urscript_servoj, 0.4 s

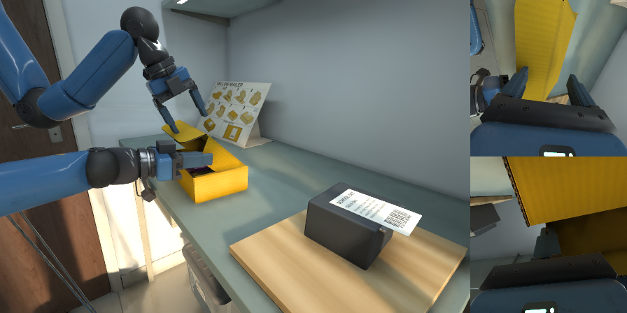R joints -30 -18 102 -91 -32 96, 506 -109 108, 100 -4 -9, 4 100 4, 2. L joints -35 16 114 -15 -108 -62, 500 -18 187, 42 0 -91, 91 -1 42, 77. Torso joints 802. Base. Camera 299 -582 298, 49 80 -34, 86 -52 1
servoj([-0.5155, -0.3141, 1.7739, -1.5862, -0.5528, 1.6838]) # right
rq_move(249) # right
servoj([-0.6196, 0.2716, 1.9871, -0.2548, -1.8879, -1.0839]) # left
rq_move(45) # left
set_torso([0.802])
set_base([0.000, 0.000, 0.0000])

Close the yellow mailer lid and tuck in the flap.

servoj([-0.5155, -0.3131, 1.7772, -1.5697, -0.5532, 1.6667]) # right
rq_move(255) # right
servoj([-0.6110, 0.2584, 1.9462, -0.2493, -1.8315, -1.0752]) # left
rq_move(43) # left
set_base([0.000, 0.000, 0.0001])
